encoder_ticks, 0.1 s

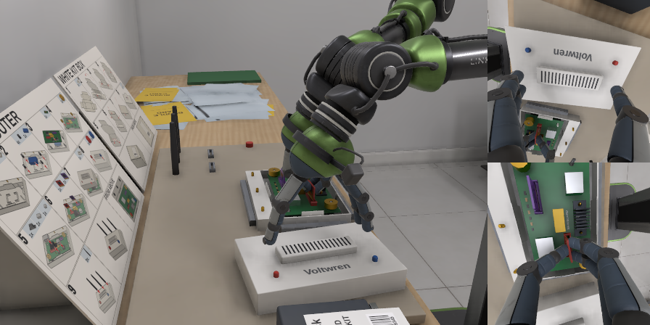R joints -44 11 70 -31 -65 -130, 435 43 73, -14 -17 -97, -99 1 14, 0, tips 0 -7 144, 12 6 146, -12 8 146. L joints 1 -8 94 -7 -47 -168, 474 240 97, -1 0 -100, 99 17 -1, 126, tips 0 75 145, 12 -74 146, -12 -74 146. Torso joints 776. Base. Camera 643 804 435, -10 -92 -38, -99 11 -1
1548,2168,2841,1693,1307,570,0,0,-7,144,12,6,146,-12,8,146,2063,1958,3120,1966,1510,132,126,0,75,145,12,-74,146,-12,-74,146,776,0,0,2048

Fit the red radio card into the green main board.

1550,2172,2821,1690,1322,578,0,0,12,134,12,-11,138,-12,-9,138,2063,1959,3119,1966,1510,132,126,0,74,145,12,-74,147,-12,-74,146,776,0,0,2048
